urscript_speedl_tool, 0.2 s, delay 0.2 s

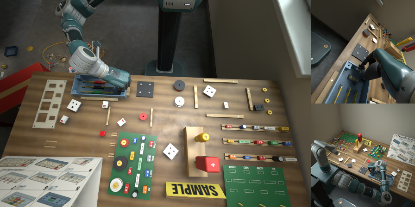R -143 618 306, 3 100 -5, 100 -3 -8, 1, tips 15 35 124, 16 58 125, 6 45 63, -10 43 56, -22 42 51. Base. Camera 667, 0 95 33, 100 -1 0

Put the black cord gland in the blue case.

speedl(in_tool([-0.003, -0.001, 0.002, 0.00, 0.00, 0.00]), a=5)
rq_move(255)
set_thumb([-0.015, -0.085, 0.025])
set_index([-0.014, 0.086, 0.030])
set_middle([0.000, 0.000, 0.000])
set_ring([0.000, 0.000, 0.000])
set_little([0.000, 0.000, 0.000])
set_base([0.000, 0.000, 0.00])
